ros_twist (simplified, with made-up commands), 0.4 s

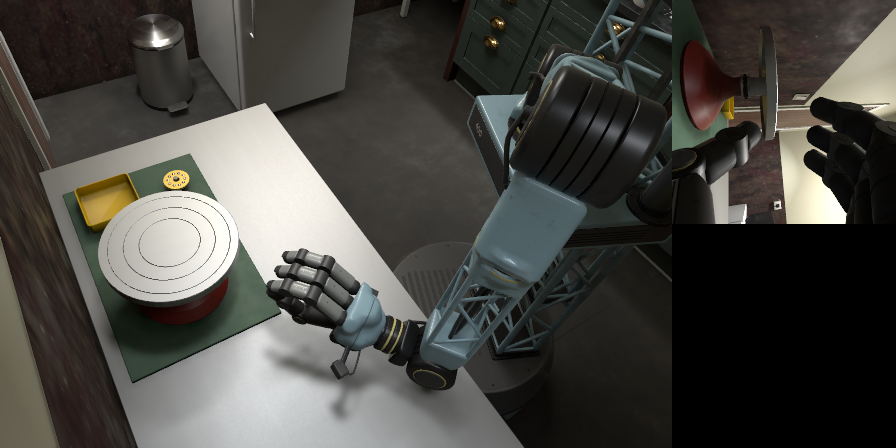R 610 271 138, 87 -46 20, -18 8 98, 46, tips 0 -36 176, 30 33 178, 0 33 178, -30 33 178. Camera 649 718 892, -15 -59 -79, -99 14 8

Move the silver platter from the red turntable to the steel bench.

twist: {linear: {x: 0.107, y: -0.110, z: 0.005}, angular: {x: 0.00, y: 0.00, z: 0.00}}
gripper: {position: 0.031}
thumb: {thumb_x: 0.000, thumb_y: 0.023, thumb_z: -0.005}
index: {index_x: 0.000, index_y: -0.012, index_z: -0.003}
middle: {middle_x: 0.000, middle_y: -0.012, middle_z: -0.003}
ring: {ring_x: 0.000, ring_y: -0.012, ring_z: -0.003}
